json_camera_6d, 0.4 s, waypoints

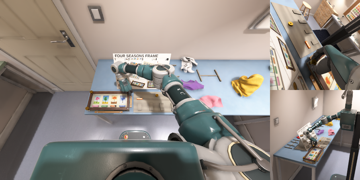R -52 11 740, -1 46 89, 50 77 -39, 16, tips 15 31 124, 24 62 125, 6 63 125, -10 42 56, -22 41 51. Base. Head 0 62. Camera 1495, 0 -47 -88
{"arm": {"position": [-0.052, 0.011, 0.740], "rotation": [0.863, -0.444, 0.239, 0.504, 0.768, -0.394], "gripper": 0.016, "thumb": [0.015, 0.031, 0.124], "index": [0.024, 0.062, 0.125], "middle": [0.006, 0.063, 0.125], "ring": [-0.010, 0.042, 0.056], "little": [-0.022, 0.041, 0.051]}, "base": [0.000, 0.000, 0.000], "head": [0.001, 1.081]}

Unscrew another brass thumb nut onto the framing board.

{"arm": {"position": [-0.052, 0.011, 0.741], "rotation": [0.864, -0.446, 0.232, 0.503, 0.769, -0.394], "gripper": 0.003, "thumb": [0.013, 0.036, 0.123], "index": [0.023, 0.060, 0.125], "middle": [0.006, 0.062, 0.124], "ring": [-0.010, 0.042, 0.058], "little": [-0.021, 0.041, 0.053]}, "base": [0.000, 0.000, 0.000], "head": [0.000, 1.081]}
